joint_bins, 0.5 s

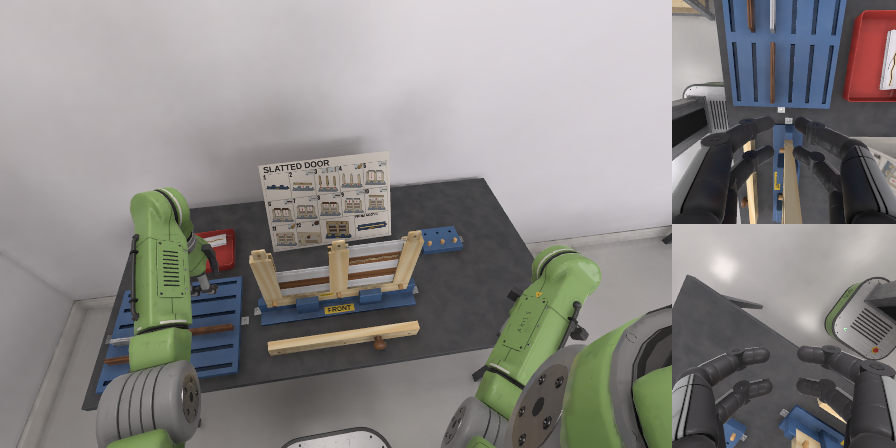R joints 46 -29 57 80 123 134 -43, 300 -462 919, -5 -11 -99, -58 82 -6, 25, tips 18 -20 131, 18 20 131, -18 20 130, -18 -20 131. L joints 6 -13 76 42 131 132 -54, 509 240 965, -1 0 -100, 100 0 -1, 20, tips 18 18 147, 18 -18 147, -18 -18 147, -18 18 147. Torso joints 799. Base. Head -9 52. Camera 107 -11 1639, 61 -9 -78, -15 -99 0

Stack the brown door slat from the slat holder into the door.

128 128 128 128 128 128 128 50 128 128 128 128 128 128 128 128 128 128 128 128 145 130 68 141 169 57 153 42 128 128 128 128 128 128 128 128 128 128 128 128 128 128 128 128 128 128
